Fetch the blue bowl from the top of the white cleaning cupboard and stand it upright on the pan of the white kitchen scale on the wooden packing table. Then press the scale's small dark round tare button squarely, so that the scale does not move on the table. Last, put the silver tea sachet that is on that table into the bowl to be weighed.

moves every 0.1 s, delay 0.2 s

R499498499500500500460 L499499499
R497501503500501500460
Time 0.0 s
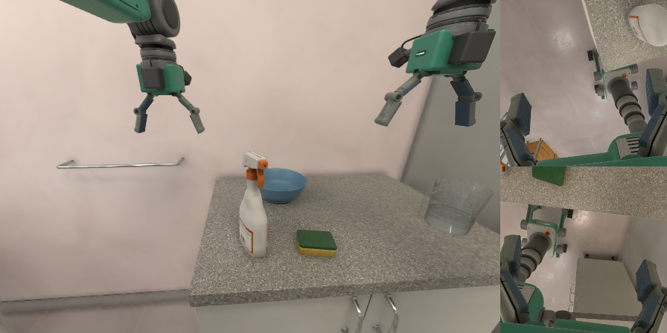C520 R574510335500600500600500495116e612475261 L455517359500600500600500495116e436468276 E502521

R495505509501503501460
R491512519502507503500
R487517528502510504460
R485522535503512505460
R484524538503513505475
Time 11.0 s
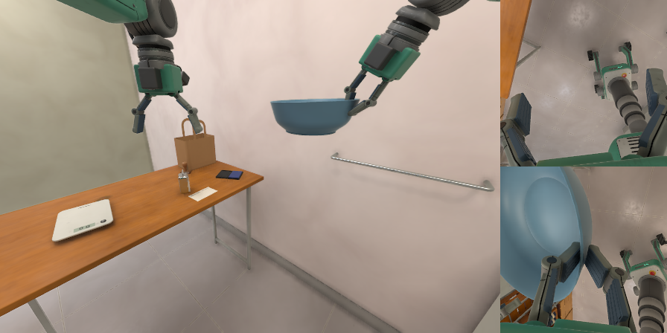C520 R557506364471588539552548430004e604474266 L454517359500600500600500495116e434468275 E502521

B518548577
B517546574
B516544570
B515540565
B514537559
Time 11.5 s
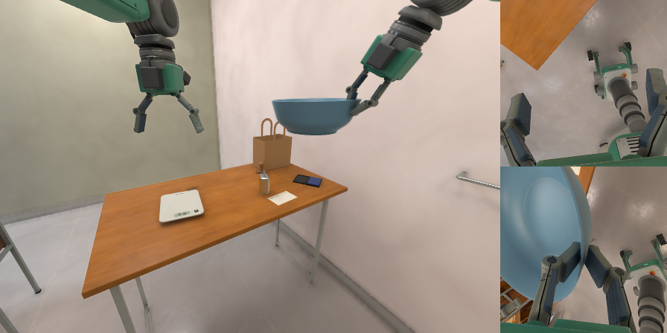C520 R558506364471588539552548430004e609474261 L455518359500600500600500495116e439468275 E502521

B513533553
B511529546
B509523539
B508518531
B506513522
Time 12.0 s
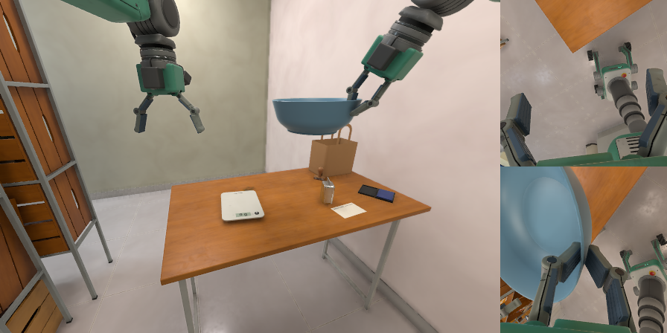C520 R558505364472588539553548430003e609474263 L455518359500600500600500495116e439468275 E502521

B504509513
B501504506
hold
hold
hold
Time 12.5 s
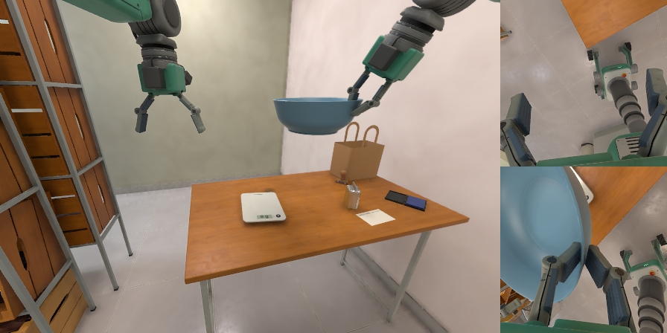C520 R558505364471588539552548430003e608474265 L456518359500600500600500495116e437468275 E502521

hold
hold
hold
hold
hold
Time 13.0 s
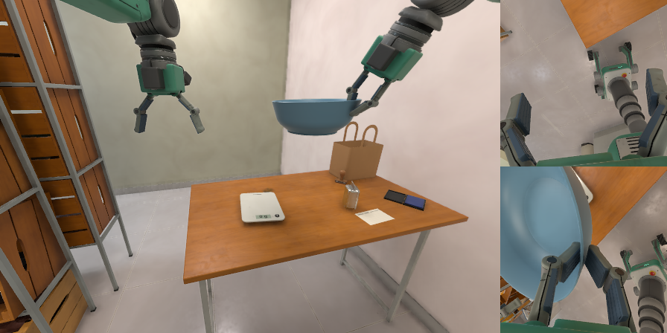C520 R558506364471587539552548430004e606474266 L455517359500600500600500495116e436468276 E502521

hold
B503496502
B508490507
B513483512
B518477516
B524471519
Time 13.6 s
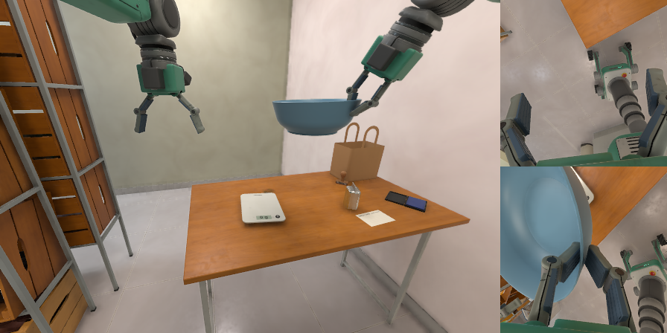C520 R558505364471587539552549430004e607474266 L455517359500600500600500495116e437468276 E502521

B529465523
B533460527
B536457530
B539454533
B542451535
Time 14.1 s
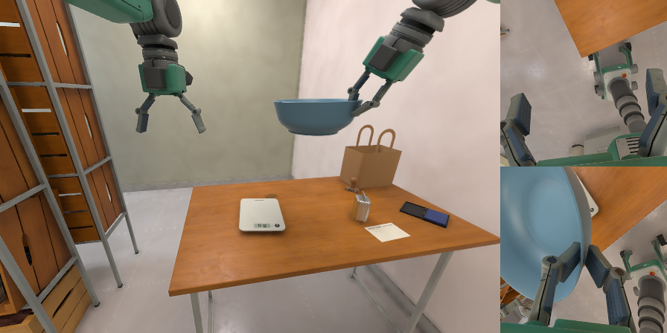C520 R559505364471588539552548430003e608474266 L456517359500600500600500495116e438468276 E502521

B544449536
B545447537
B545446537
B545447537
B544449536
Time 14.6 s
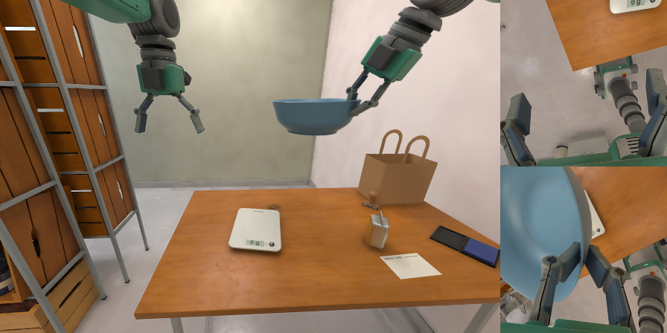C520 R558505364471588539552548430003e606474266 L455517359500600500600500495116e436468276 E502521

B542451534
B538454532
B535459529
B532463526
B527468522
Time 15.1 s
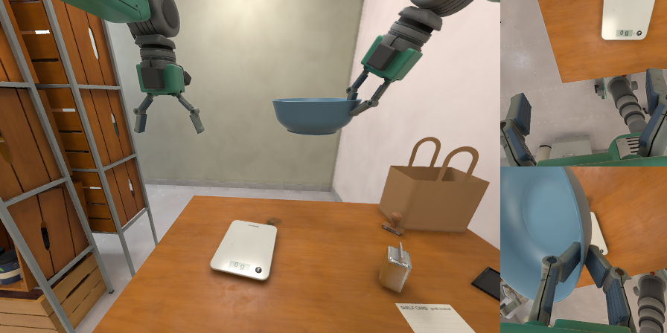C520 R558506364471587539552548430003e605474266 L455517359500600500600500495116e435468275 E502521

B522473519
B517479515
B511485510
B506492505
hold
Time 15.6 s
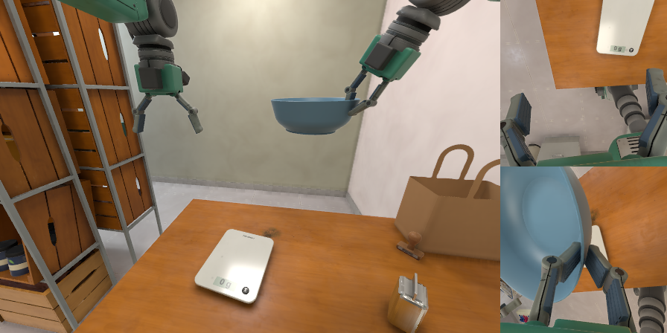C520 R557506364471588539552548430003e604474266 L454517359500600500600500495116e434468275 E502521

hold
hold
hold
hold
hold
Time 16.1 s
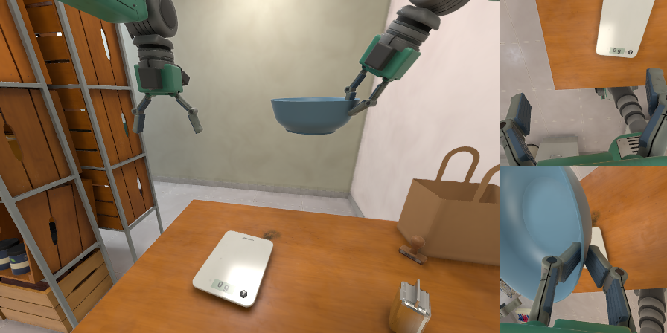C520 R557505364471587539552548430003e605474266 L454517359500600500600500495116e435468276 E502521

hold
hold
hold
hold
E495508
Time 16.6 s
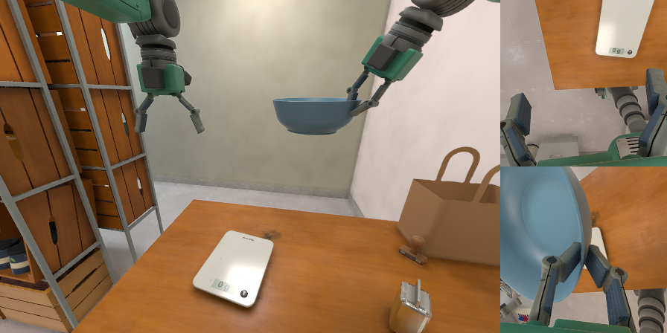C520 R558506364471587539552549430003e606474266 L455517359500600500600500495116e436468276 E502521

E482531
E466559
E456577
E458573
E471550
hold
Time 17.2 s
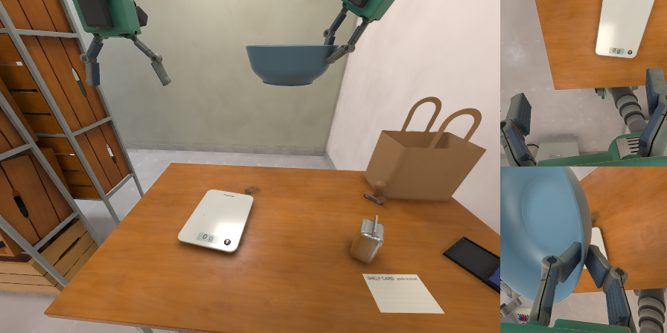C536 R535500374465587534563548440003e599469285 L434512352500600500599500512116e429463267 E493537

hold
hold
hold
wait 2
R495505496500498500500 L498506494500500500460
R489513493500496500500 L497514490500500500460
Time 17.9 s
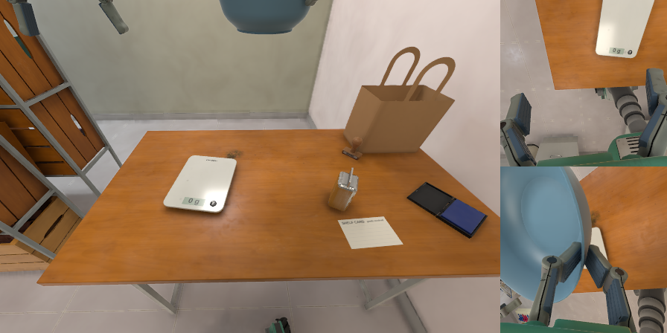C541 R527499377463587532566548443003e596467291 L428511349500600500598500517116e428461264 E490542

R482523489500494500500 L495524484500500500460
R476531486500491500500 L493532479
R472536484500490500500 L492538475
R471538484500489500500e496511515 L492540474500500500460
R470539484500489500500e495512517 L492541473500500500460
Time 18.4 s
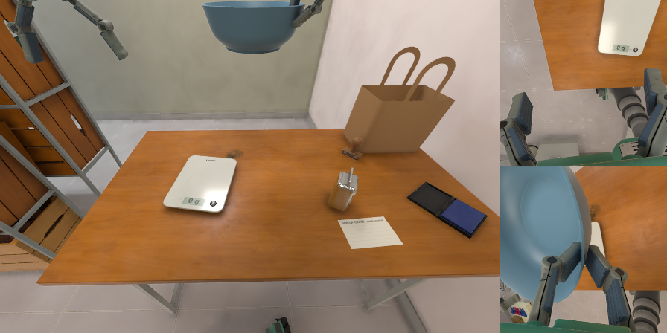C541 R520509373461588528572548449003e596468293 L426521343500600500598500517106e427458258 E490542

R471540484499489501500 L492541474500500500460
R471539484499489501500 L492540474500500500460
R472539484500489500500 L493541474500500500460
R472539484500489500500 L493538476500500500460
R474541485500489500500e486518521 L493534478500500500462
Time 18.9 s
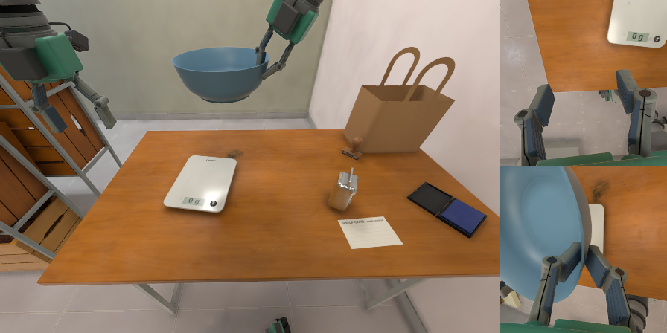C541 R504532365456588518581547465003e592473301 L422545330500600500598500518063e424455252 E490542

R477542487500489500500e487521523 L495526483
R481543489500490500500e487522522 L497517488
R486541491500494501500 L499507494
R490540493 L500501497
R494539495
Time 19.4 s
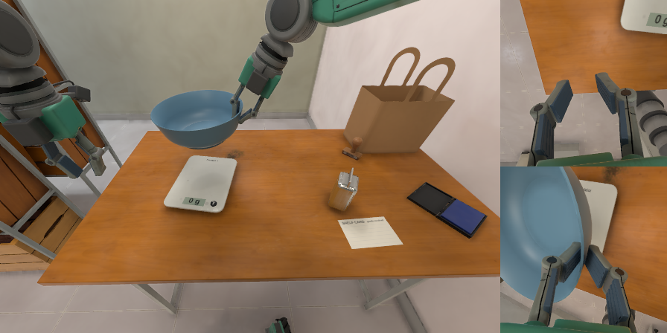C541 R491556358455589508587546482003e585482311 L420562320500600500598500517021e423455252 E490542

R497538496
R499530498
R500520499500500500500
R501509499
hold
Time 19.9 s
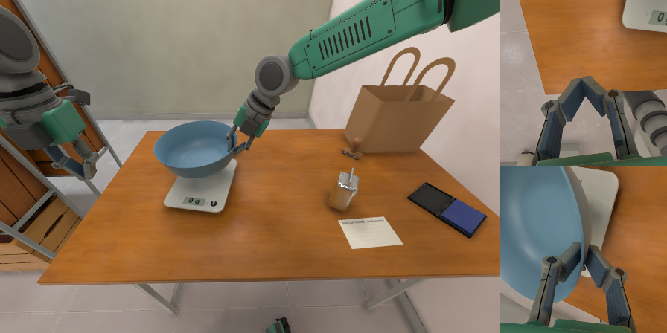C541 R488577356454588508587547483003e579488316 L420562319500600500598500517000e423455252 E490542

hold
hold
hold
R501498499 L501498498
R502498500 L501497498
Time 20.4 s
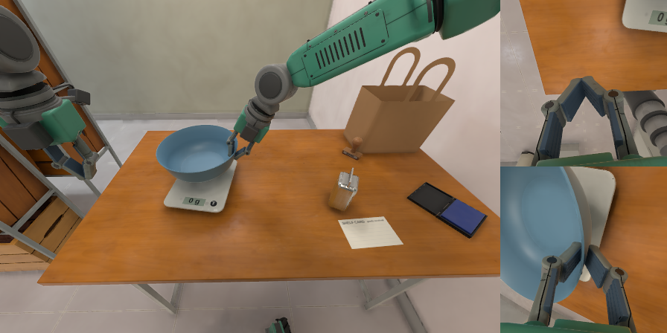C541 R488580356454589507587546483003e578489317 L420562320500600500598500517000e423455252 E490542

hold
hold
hold
R499505499
R499511499500500501500
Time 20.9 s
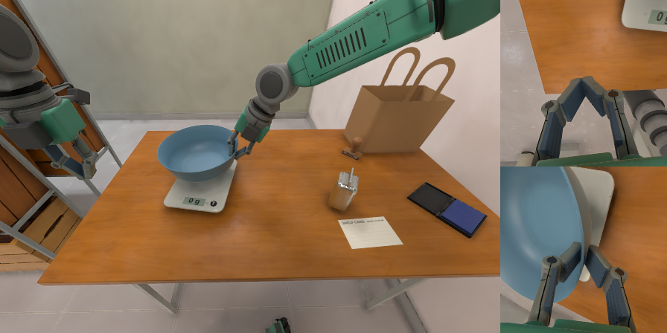C541 R488580357454589507587546483003e578489317 L420562319500600500598500517000e423455252 E490542

R499514500e500515509
R500513500500500501500e500514508
R500509500
R500506499500500501500
hold
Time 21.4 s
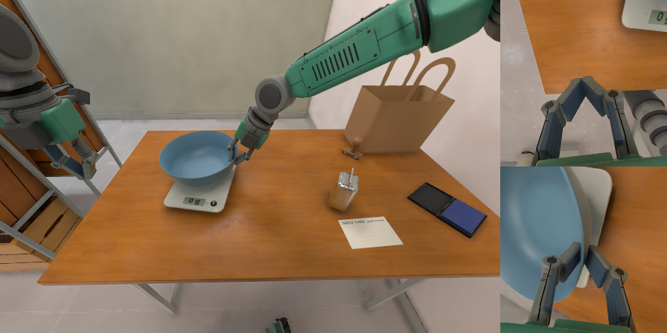C541 R488586357453588507587547483003e577493319 L420562319500600500598500517000e423455252 E490542

hold
R500498499
hold
R500499499500500500540
R501499499500500500540
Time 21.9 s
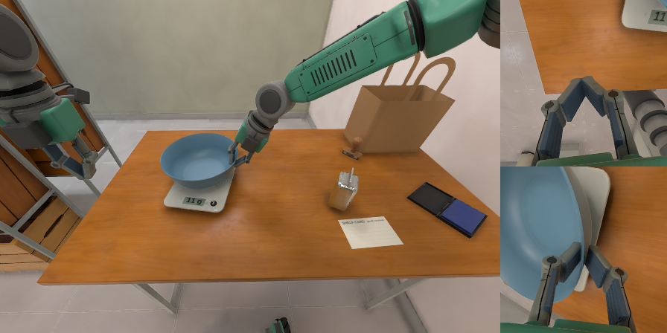C541 R488588357453588507586548483003e577494320 L420562319500600500598500517000e423455252 E490542

R501498499500500500540
R500498499500500500540
R500498499500500500540
R500499499500500500540
R500498499500500500540
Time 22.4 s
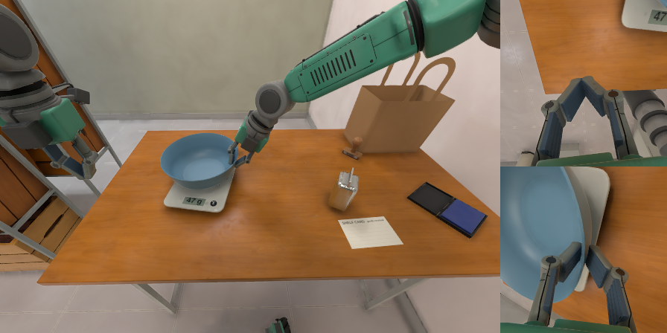C541 R488588357453588507586547483026e577494320 L420562319500600500598500517000e423455252 E490542

R500498499500500500529
hold
hold
R501498499 L502499499
R505492498 L509499500501499500500
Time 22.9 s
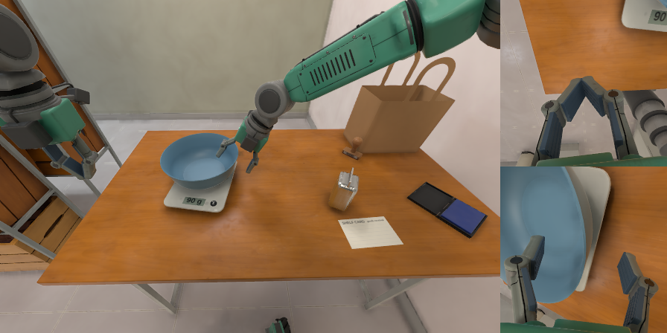C541 R488588357453588507586547483083e577494320 L420562319500600500598500517000e423455252 E490542

R509483497 L519500502502498500500
R515471496 L533501503503497501500
R522462496 L545502505504496501500
R530460494500501499500 L552502506504496501500
R536466491499502497500e533485482 L554502507504495501500e531505506
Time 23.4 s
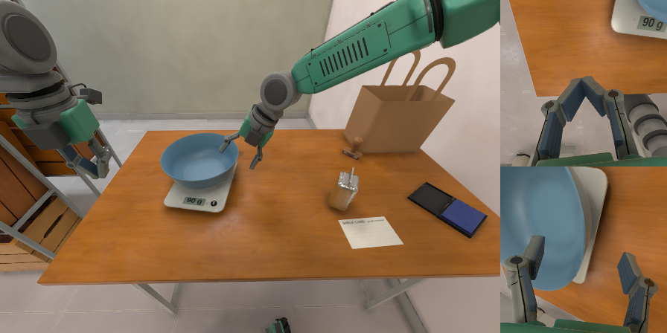C541 R492581356453588507587547483083e582490317 L428563320499600502598500520000e429455252 E490542

R542479487498504493500 L553502507505495501500e521506507
R547491485496506490500 L553504507505495501500e515507509
R549499483496507488500 L551507507505495500500e515509513
R550503483496507488500 L548512508505495500500e515512517
R550504483496507488500 L536523508e510516525
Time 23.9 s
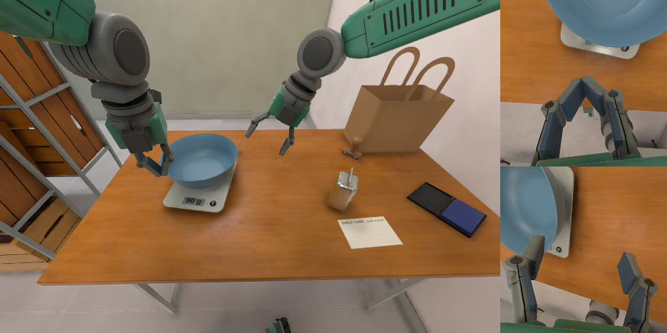C541 R512567351461592507589539476083e597481306 L456565325496599510596501529000e444458254 E490542

R549504482496507487500 L524533508502498500500e504520532
R548503483496507487500 L511539507e496522535
R549503483496507487500 L502539505e492523534
R547503483497506488500 L497531504e493520527
R543503484497506489500 L497521502e498514517
